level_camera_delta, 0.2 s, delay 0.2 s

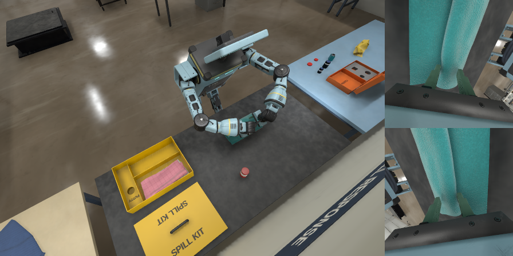R 256 1122 672, -26 87 43, 44 50 -74, 40. L 401 1123 757, -24 87 43, -45 -49 75, 40. Base. Camera 1973, -5 85 53, 100 6 0

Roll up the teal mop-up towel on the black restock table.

R489459517471500482507 L490459518471499482507 B500500500
